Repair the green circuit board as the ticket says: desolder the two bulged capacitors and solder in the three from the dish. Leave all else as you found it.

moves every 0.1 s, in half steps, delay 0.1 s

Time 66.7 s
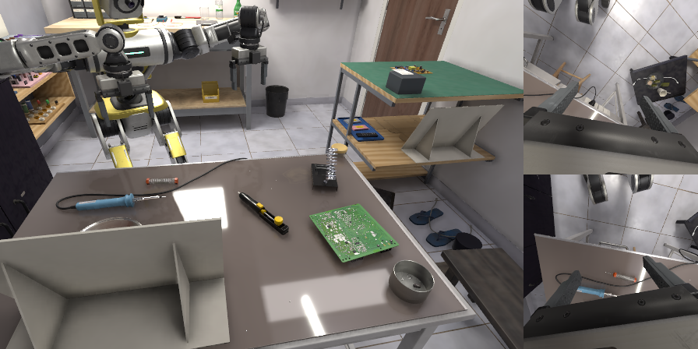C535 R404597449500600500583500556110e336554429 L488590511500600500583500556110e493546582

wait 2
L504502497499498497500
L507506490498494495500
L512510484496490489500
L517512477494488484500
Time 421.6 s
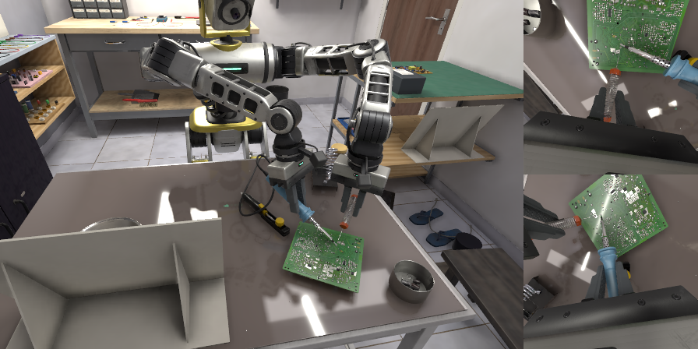C535 R521618381521596483436501423019e447549423 L552621382499600498413500549018e570550451

L497514492
L496510494
L496506494
L495504496
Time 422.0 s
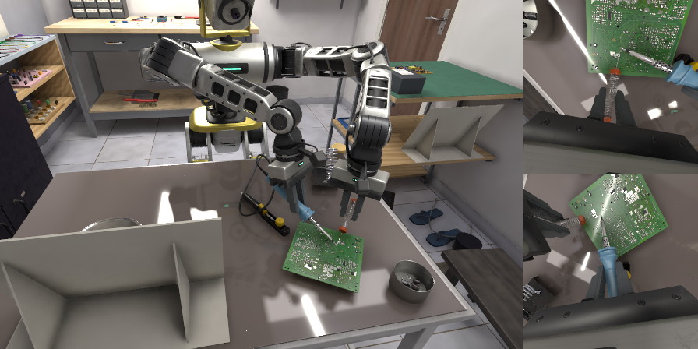C535 R521618381521596483436500423019e447549423 L551623380499600498413500549018e568552450

L498504499
hold
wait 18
L502498505
L505492509
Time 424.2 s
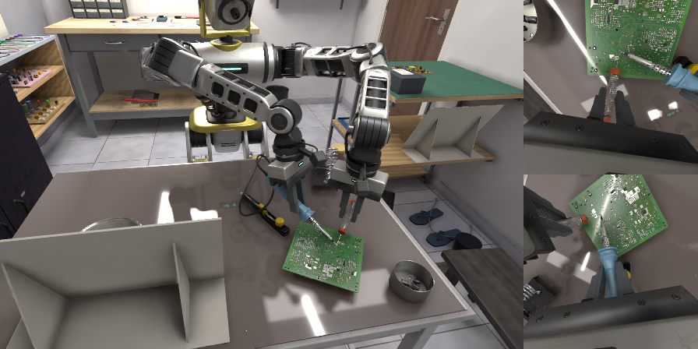C535 R521618381521596483436500423019e447549423 L551623380499600497413500549018e568552449

L507488510
R499498502 L505488509
R496488503 L502492505
R494480504
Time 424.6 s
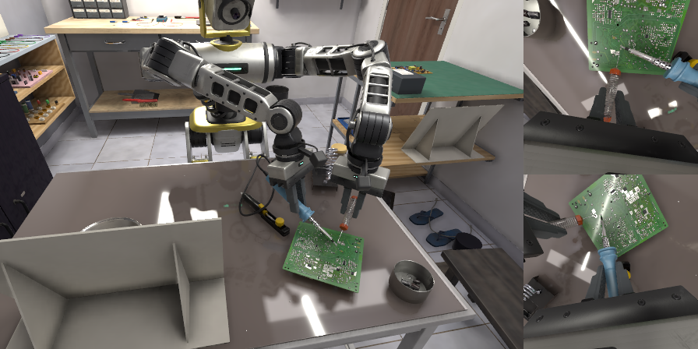C535 R521618381521596483436501423019e447549423 L552621382499600498413500549018e569551451

R496486503
R499496502
hold
hold
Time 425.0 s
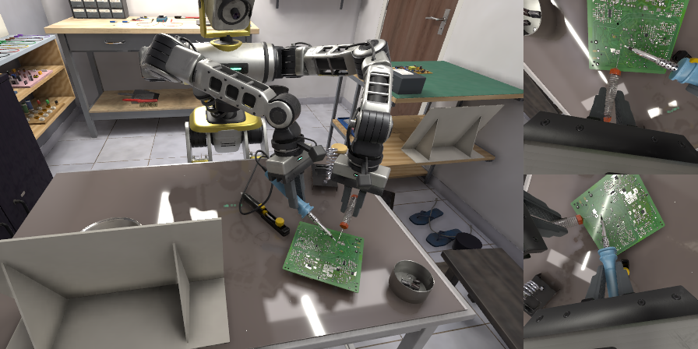C535 R521616382521596483436501423019e446547423 L552621382499600498413500549018e569550451

R501506498499500502500 L500500500501500498500
R504512497 L500500500503500499500
R504516495501500503500
R504514495
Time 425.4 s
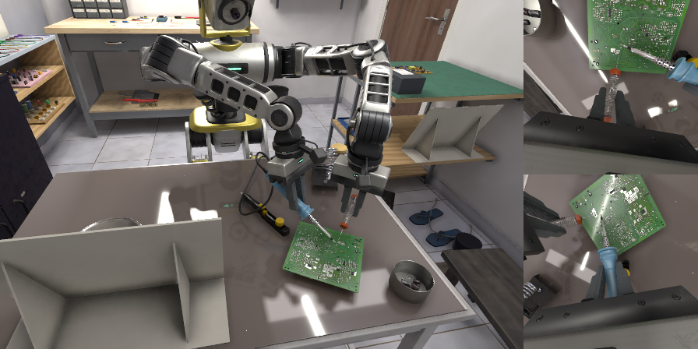C535 R521617381520596483436500423019e447548423 L552621382499600499413500549018e569550451

hold
hold
hold
hold
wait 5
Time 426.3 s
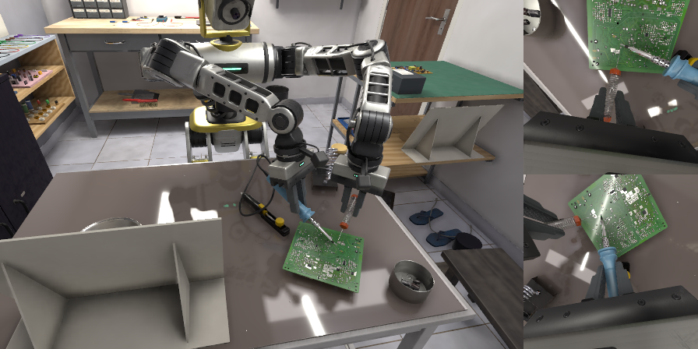C535 R521618381520596483436500423019e448549423 L552621382499600499413500549018e569551451

hold
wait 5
L500502500
L499510497
L496516494
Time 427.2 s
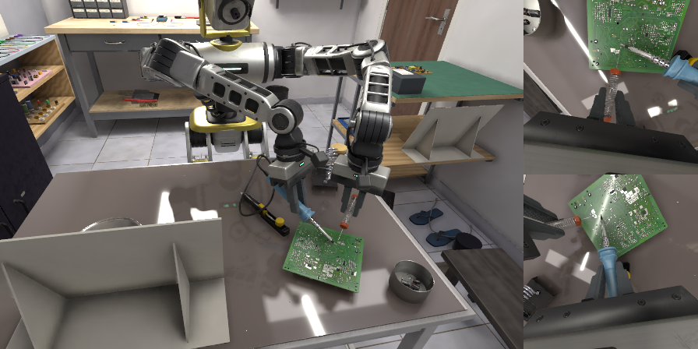C535 R521618381521596483436500423019e448549423 L552621382499600499413500549018e569551451

L497514492
L496510494
L498510495
L498508495
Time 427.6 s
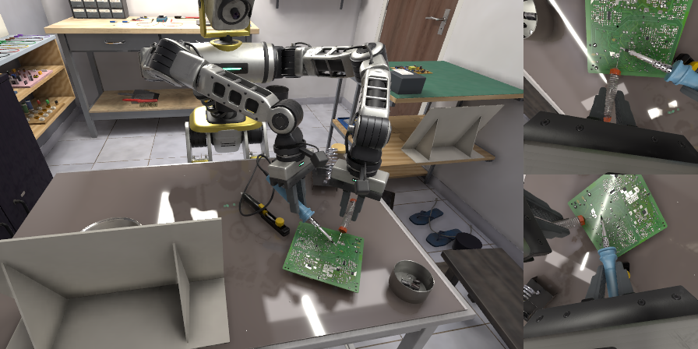C535 R521618381520596483436500423019e448549423 L551623380499600499413500549018e568552450

hold
hold
L499508502
hold
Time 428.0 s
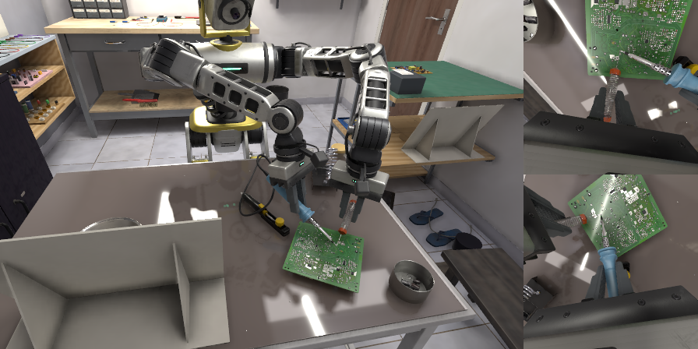C535 R521618381520596483436499423019e448549423 L551623380499600498413500549018e567552449

hold
hold
hold
hold
